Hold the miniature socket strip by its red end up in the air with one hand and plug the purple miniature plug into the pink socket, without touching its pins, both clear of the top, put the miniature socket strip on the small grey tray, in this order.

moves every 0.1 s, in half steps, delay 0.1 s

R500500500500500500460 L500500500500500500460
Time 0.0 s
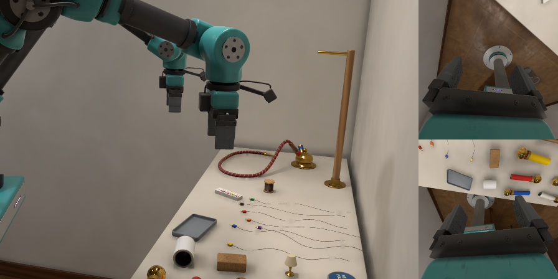C516 R509577505500600501514500401094 L475591642500600500513500401094

R507508510500502500460 L510506490500504500460
R520520525500506500460 L528514477500510500460
R536536543500512500460 L546526462500516500467
R546548558500516500460 L561534448500522500500
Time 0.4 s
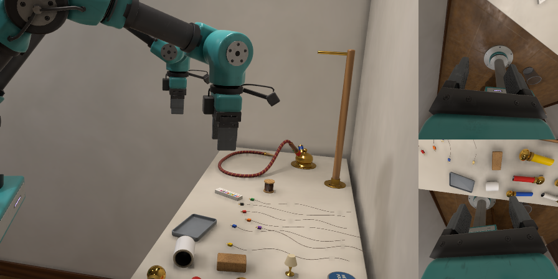C516 R514581510500600501509501400067 L480593638500600500507500400061

R553558563500520500460 L572540439500528500500
R553560563500520500463 L573542437500528500500
R553562563500520500500 L572544439500528500500
R550564563500520500500 L570546443500528500500
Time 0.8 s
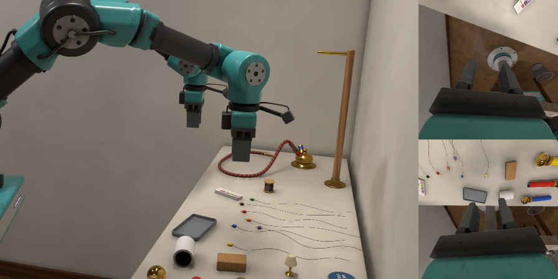C516 R525594524500600500495500400031 L496602625499600500486500401046

R549568561499520498500 L570548443499528498500
R546568558499520498500 L568550444499528498500
R547574555500520500500 L568556444499528498500
R545578552502520499500 L567558442502528499500
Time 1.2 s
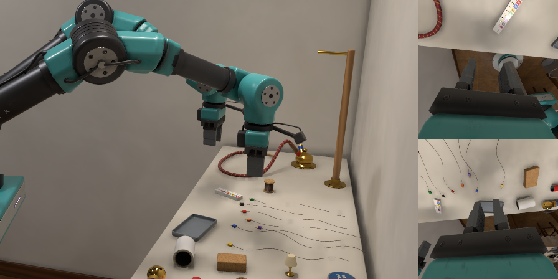C516 R536609537499600500479500402021 L511613612500600500465499406046

R538582546502518499500 L561562448502528499500
R533586543499518498500 L557568452499528498500
R526586533499520498500 L548572461499528498500
R518578522500520500500 L535568470500528500500
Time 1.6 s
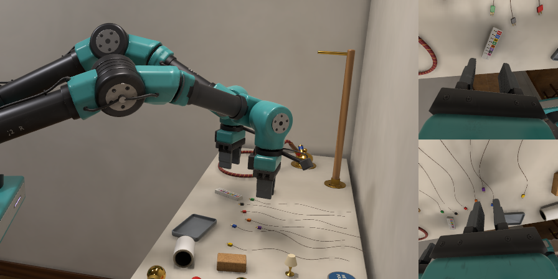C516 R543627546500600500465500406021 L523628601500600500446500416046

R511564512500516500500 L523560481500524500500
R505548506500512500500 L511546492499516498500
R504526502 L505528496500508497500
R500512500
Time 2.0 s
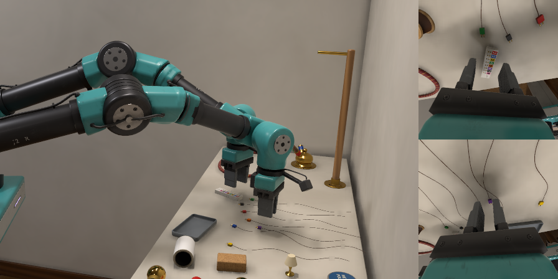C516 R544638548499600500457499410021 L527638599500600500435500424046

hold
L498500501500500500500
hold
R500504500502498499500 L500506497
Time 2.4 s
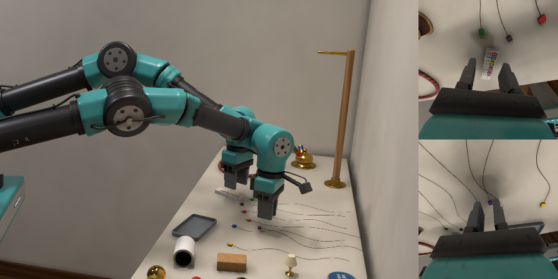C516 R544638548499600500457500410021 L526638599500600500435500424046

R500514500500492500500 L501518492500502500500
R500524497500488500500 L500530490
R499532498500490500500 L499536496
R499530498500494500500 L500534497
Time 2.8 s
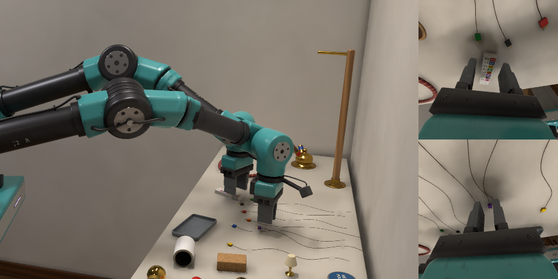C516 R544643547500600500463500407021 L527644597500600500434500425046

R498522501500496500500 L500528500
R500512500 L500516500
L500506500
L500500500500502500500
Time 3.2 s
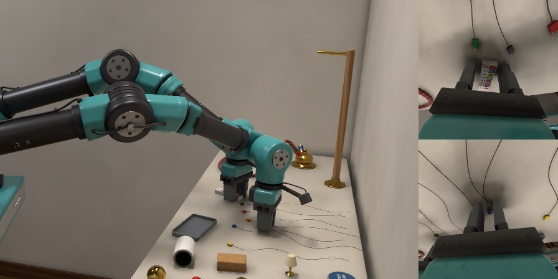C516 R544646547500600500464500407021 L527648597500600500434500425046

hold
hold
R502502499 L500500500
R503508500
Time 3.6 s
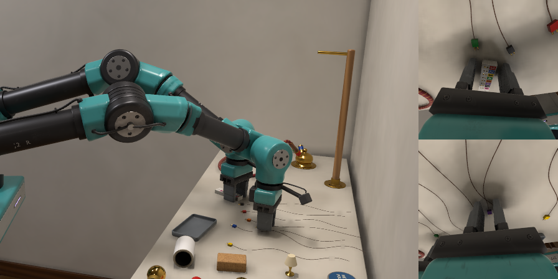C516 R544646547500600500464500407021 L527648597500600500434500425046

R503510500
R500510500
R499510498
R500512500
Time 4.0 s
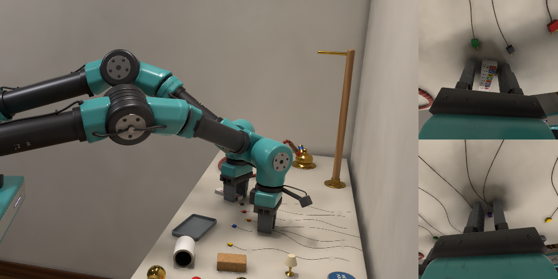C516 R544648547500600500464500407020 L527648597500600500434500425046

R500500500
hold
hold
hold
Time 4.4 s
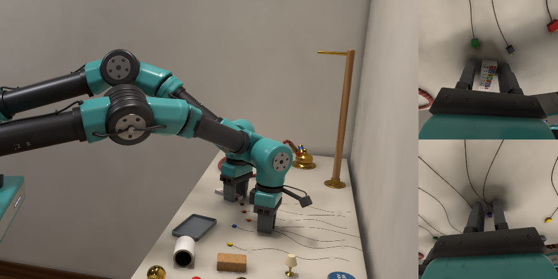C516 R544648547500600500464500407021 L527648597500600500434500425046

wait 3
R497500500500498500479 L500500500500500500460
L500500500500500500460
L500500500500500500460
L500500500500500500465
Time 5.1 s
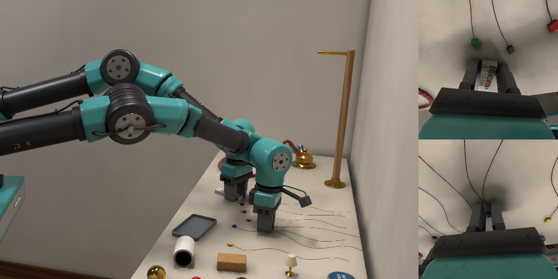C516 R544648547500600500465500406009 L527648597500600500434500425030

hold
hold
hold
hold
R495488504502498499500 L500490500498496501500
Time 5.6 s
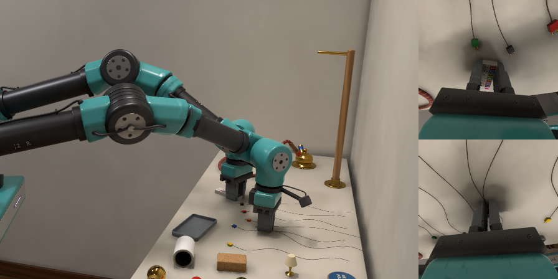C516 R544648547500600500465500406008 L527648597500600500434500425024

R485474506503494498500 L499478498495490504500
R471462511508484497500 L496466495490478507500
R456458514510474497500 L493458490487464512500
R444448515513464493500 L488452484481452518500
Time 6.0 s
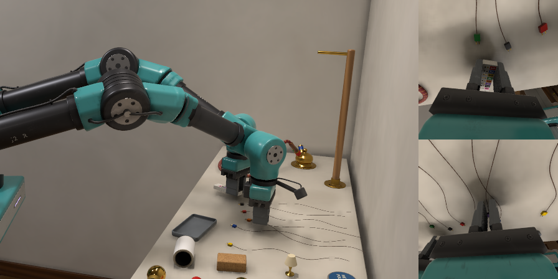C516 R538641549502600505476505403008 L526641596496600493447492415024

R439442514516460491500 L482450476479444522500
R441438513516458491500 L479454471480442527500
R441436510516456491500 L474456464481440531500
R444434508516458488500 L471464459482442533500
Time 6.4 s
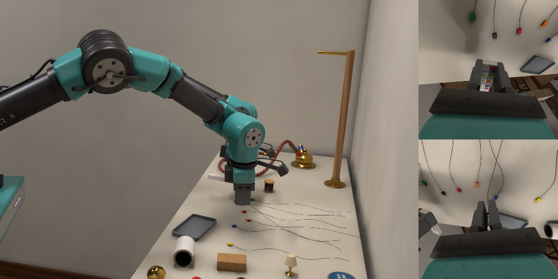C516 R523626552506598519513518402008 L520630589482594472497471404024

R447432506515458487500 L467468455484444536500
R450428506514458485500 L464476454486446539500
R452428505514460485500 L463482452488448541500
R455426503514460482500 L464486450489450543500
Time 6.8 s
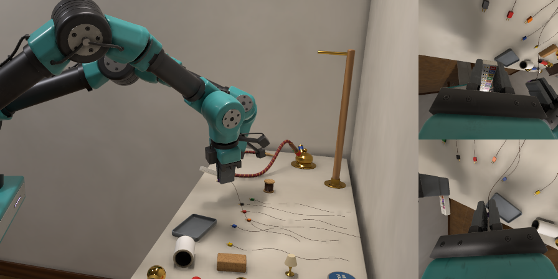C516 R514612553510595530541524412008 L514625580472585456539468414024

R458426500513460481500 L464490450491452546500
R460424502513460481500 L463492452493454549500
R460428506512460479500 L467494457493454552500
R468450518511462477500 L473496463494458553500
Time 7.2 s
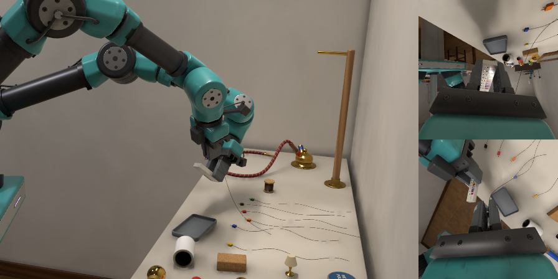C516 R504596554513589543569523431008 L506623570463571440575485436024

R479478530511464477500 L478498469496462552500
R492508530511468477500 L484500477497470544500
R501528526510474480500 L488500487499482530500
R505530521505482486500 L494500492501492514500
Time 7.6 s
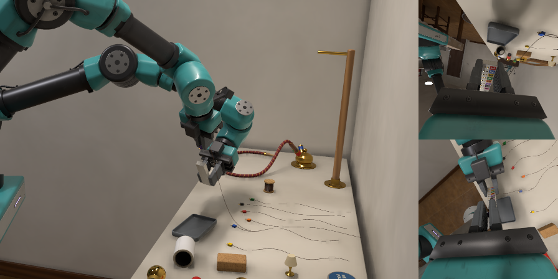C516 R502597561517583554587514452008 L502623564457557430588511454024

R505520514501490492500
R502510506502494496500
R501504502
R500500500
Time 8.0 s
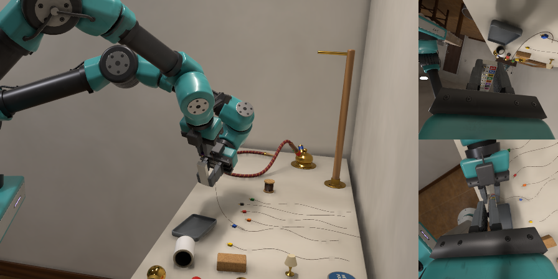C516 R503599562517582555589512456008 L502622564457556430588512455024

hold
hold
R503510510
R504520519503500498500
R505528524
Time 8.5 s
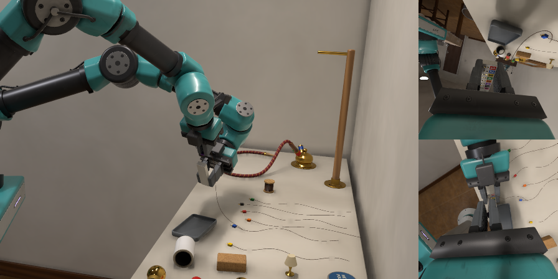C516 R503601564517581556589511456008 L502623564457556430588512455024

R505528521
R505524514
R502518506
R498510501
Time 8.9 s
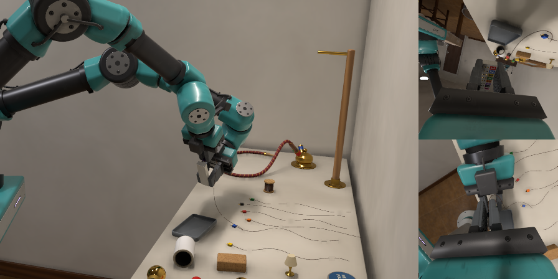C516 R504606567518581556589511456008 L502622564457556430588512455024

R498506497
R498502497
hold
hold
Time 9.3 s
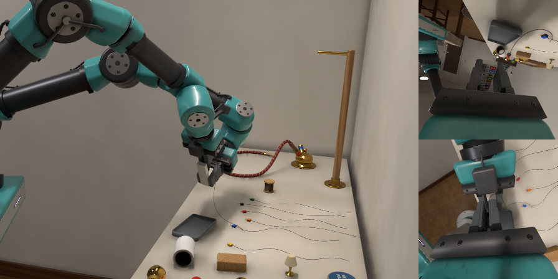C516 R504607567518581556589511456008 L502622564457556430588512455024

hold
hold
R502498499498500501500
R500498497
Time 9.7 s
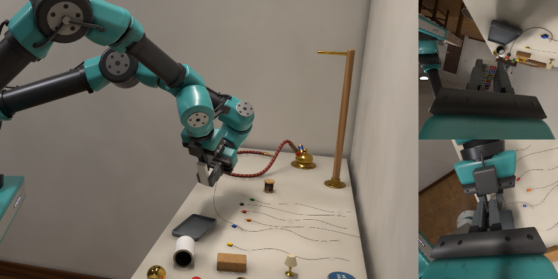C516 R504607567517581556589512456008 L502622564457556430588512455024

R498502497497498500500
R496504495
R495506494
R496506491
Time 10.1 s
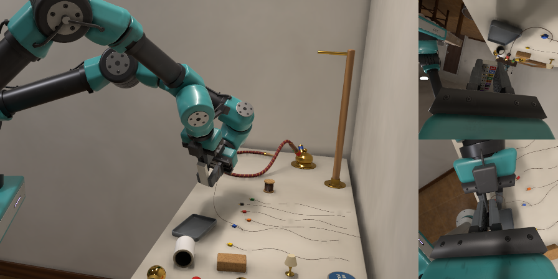C516 R503608566517582555589511456008 L502623564457557430588512455024

hold
hold
hold
R498504497
R496504495
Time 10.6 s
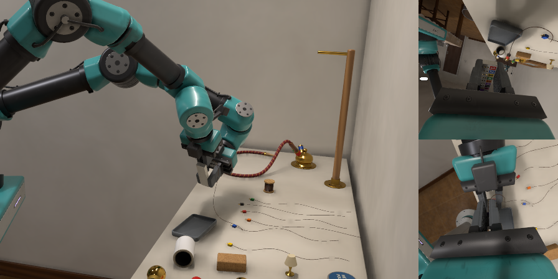C516 R503608565517582555589511456008 L502623564457557430588512455024

R495506494
R495506494
hold
hold
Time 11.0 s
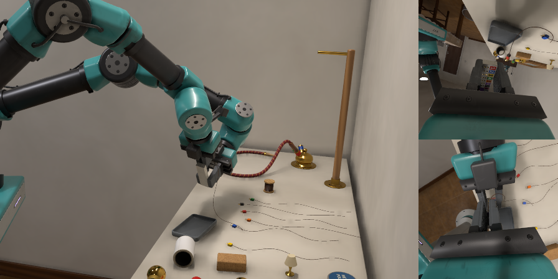C516 R502609564517581555589511456008 L502623564457557430588512455024

hold
R500502500
R501500502
R502498503
R504496505
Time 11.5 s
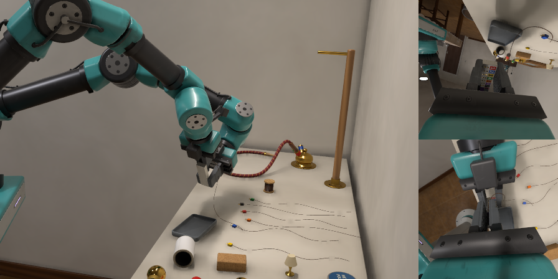C516 R503608565517582555589511456008 L502622564457557430588512455024

hold
R501498502
hold
hold
R500500500500500500513 L499502498500500500500
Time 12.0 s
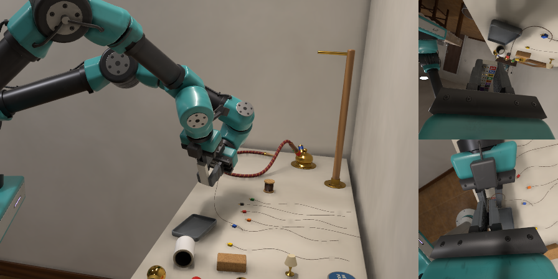C516 R503608565517582555589511456008 L502622564457556430588512455024

hold
L500500500
hold
R499490496
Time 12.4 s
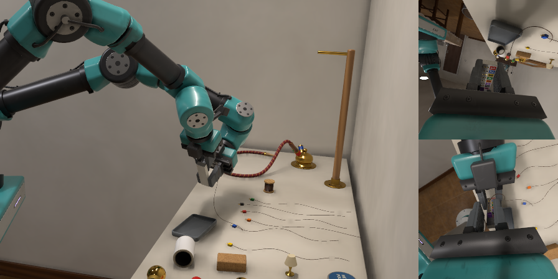C516 R503608565517582555589511456021 L502622564457556430588512455024

R497476485
R493456473
R490440463
R490430448 L499500496503500498500
